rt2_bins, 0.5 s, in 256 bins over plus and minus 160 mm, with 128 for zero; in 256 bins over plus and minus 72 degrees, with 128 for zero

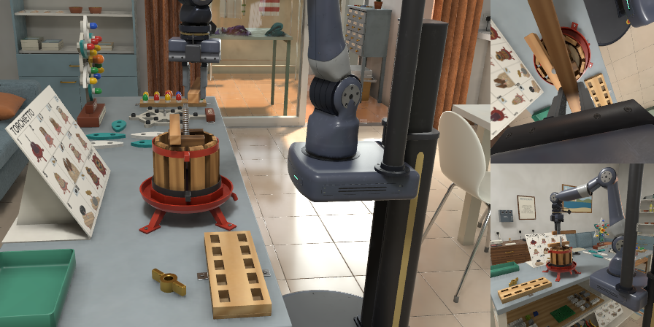R 447 190 315, 0 0 -100, -99 16 -1, 24. Base. Camera 493 1378 587, -13 -93 -35, -99 13 2

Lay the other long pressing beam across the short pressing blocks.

0 118 135 70 128 129 143 255 128 128 128
